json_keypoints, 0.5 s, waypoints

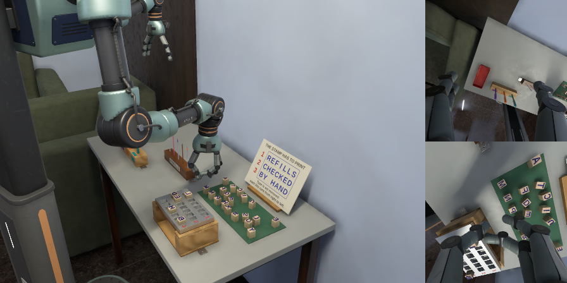R 332 -293 119, -7 3 -100, 73 -68 -7, 6, tips 0 -19 146, 12 18 146, -12 -12 128. L 657 238 375, 0 0 -100, 0 -100 0, 126, tips 0 75 145, 12 -74 147, -12 -74 147. Base. Camera -433 -934 733, 70 56 -44, 62 -78 -1
{"right": {"points": [340.6, -296.4, 238.7, 322.6, -284.1, 120.0, 341.2, -301.5, 118.2], "thumb": [0.0, -19.4, 145.5], "index": [11.5, 18.4, 146.5], "middle": [-11.5, -12.0, 127.9]}, "left": {"points": [657.2, 237.4, 494.6, 657.0, 164.6, 374.4, 656.9, 310.7, 374.7], "thumb": [0.0, 75.1, 145.4], "index": [11.5, -74.1, 146.5], "middle": [-11.5, -74.1, 146.5]}, "base": [0.0, 0.0, 0.000]}

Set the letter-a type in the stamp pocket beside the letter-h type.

{"right": {"points": [467.9, -276.2, 183.5, 458.1, -267.6, 63.6, 477.3, -283.9, 63.5], "thumb": [0.0, -19.3, 145.6], "index": [11.5, 18.2, 146.1], "middle": [-11.5, -12.1, 127.9]}, "left": {"points": [656.8, 237.3, 494.7, 656.7, 164.5, 374.5, 656.7, 310.6, 374.8]}, "base": [-0.1, 0.2, 0.000]}
